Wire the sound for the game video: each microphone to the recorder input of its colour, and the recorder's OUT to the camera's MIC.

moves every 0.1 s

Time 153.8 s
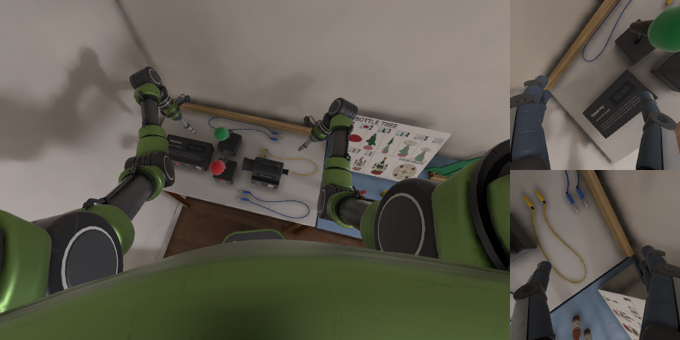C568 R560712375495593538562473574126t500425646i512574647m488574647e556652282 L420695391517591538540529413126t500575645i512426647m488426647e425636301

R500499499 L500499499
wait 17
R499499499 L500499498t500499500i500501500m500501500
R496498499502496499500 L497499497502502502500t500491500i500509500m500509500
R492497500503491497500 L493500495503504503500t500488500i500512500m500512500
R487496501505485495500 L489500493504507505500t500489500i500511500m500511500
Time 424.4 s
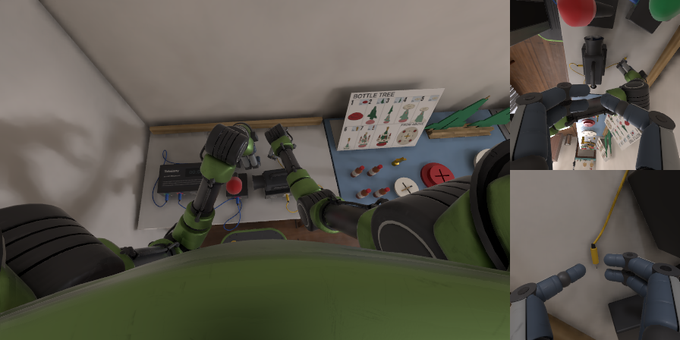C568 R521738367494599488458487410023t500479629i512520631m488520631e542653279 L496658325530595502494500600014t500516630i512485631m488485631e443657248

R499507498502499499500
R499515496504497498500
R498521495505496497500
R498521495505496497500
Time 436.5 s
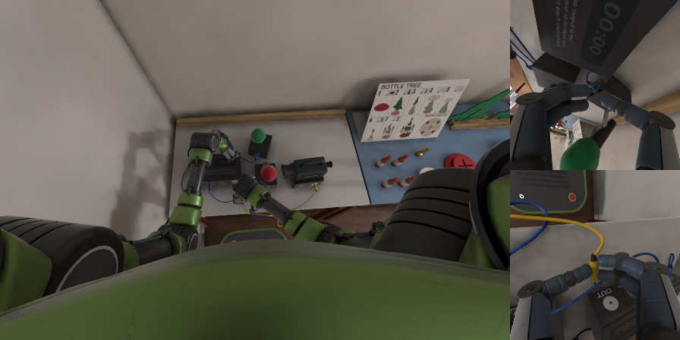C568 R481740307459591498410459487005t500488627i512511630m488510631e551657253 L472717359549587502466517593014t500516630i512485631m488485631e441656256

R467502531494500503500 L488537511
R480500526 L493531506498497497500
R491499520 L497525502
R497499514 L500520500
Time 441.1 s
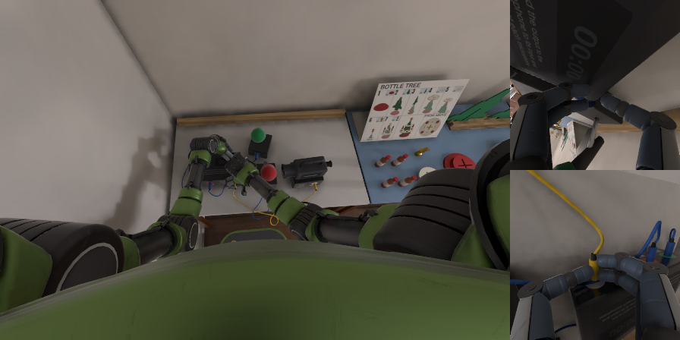C568 R471740326457590494411457488003t500490626i512511631m488509631e536655269 L470731363553585503463521590014t500517629i512487631m488485631e441655264

Rt500507497i500491495m500491494 Li500497502
Rt500505498i500493496m500493495 L503513495
Lt500514508
Rt500503500i500496498m500495497 Li500500499
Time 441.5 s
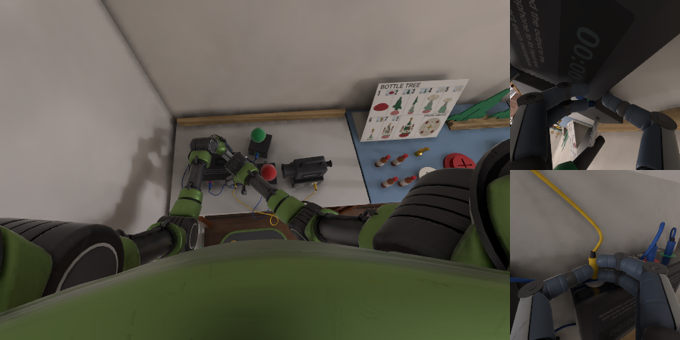C568 R471740327457590494411457488003t500489626i512510631m488509631e536655270 L469730363553585503463520591016t500518630i512485632m488485631e441655264

Rt500500501i500498499m500497498 Lt500513508
hold
Lt500512507i500500499
R498499508
R499499506500500500500 L503513496t500512507
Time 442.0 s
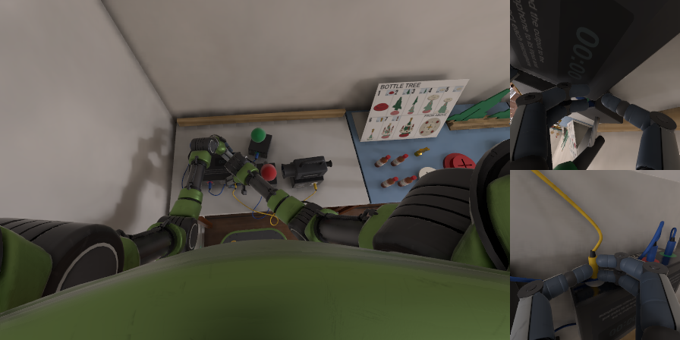C568 R471740327457590494411457487004t500489627i512510631m488509631e536655270 L469730363553585503463520591015t500517630i512485631m488485631e441655264

R499499503 L503512497
R499500501 Lt500511507
R499500500 L503511497
hold
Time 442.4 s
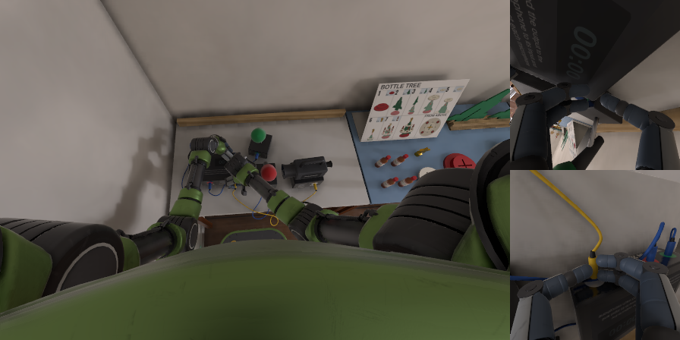C568 R471740326458590494410457487004t500488627i512510630m488509631e536655269 L469730363553585503463521590014t500516630i512485631m488485631e441655263

Rt500500501i500499499m500499498
R500500501t500496501i500504499m500504499
Rt500493502i500508500m500508500 Lt500513507
Rt500493502i500508501m500509500
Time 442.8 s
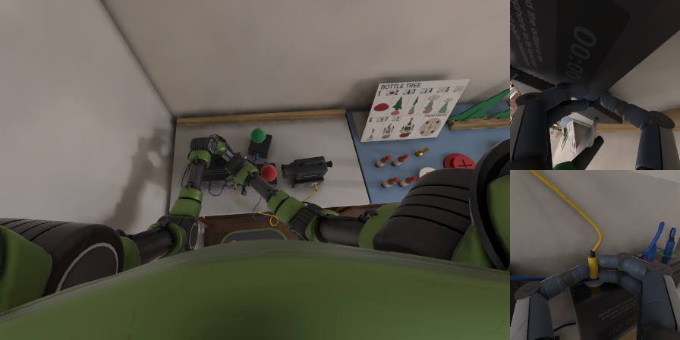C568 R471740326457590494411457488010t500485628i512513630m488511630e536655269 L469730363553585503463521590014t500515630i512485631m488485631e441655263

Rt500494502m500509501
Rt500497500m500508501
Rt500499500i500501500 Lt500514507
Rm500504501
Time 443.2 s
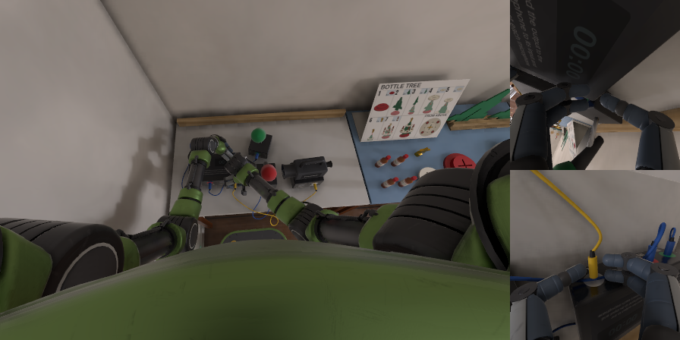C568 R471740326457590494411457488021t500480629i512518631m488520630e536655269 L469730363553585503463521590014t500515630i512485631m488485631e441655263

R500501497
R500502493t500501500i500498500
R500502492t500505500i500495500m500496500
hold
